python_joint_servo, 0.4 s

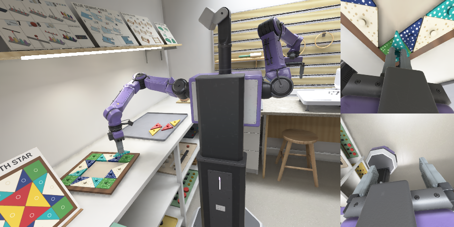R joints 162 -13 -27 98 45 -86 -5, 474 -346 323, 0 0 -100, 0 -100 0, 94. L joints 144 74 -125 110 107 -82 -21, -225 522 75, 1 0 -100, 60 80 0, 13. Torso joints 709. Base. Camera -934 -142 564, 86 41 -32, 40 -91 -11
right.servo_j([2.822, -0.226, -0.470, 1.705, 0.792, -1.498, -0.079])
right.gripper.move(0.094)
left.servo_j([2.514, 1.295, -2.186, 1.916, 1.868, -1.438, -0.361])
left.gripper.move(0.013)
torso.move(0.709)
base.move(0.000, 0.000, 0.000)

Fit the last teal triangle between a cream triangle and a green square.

right.servo_j([2.821, -0.226, -0.471, 1.705, 0.791, -1.496, -0.080])
left.servo_j([2.458, 1.504, -2.200, 1.780, 2.027, -1.554, -0.197])
left.gripper.move(0.000)
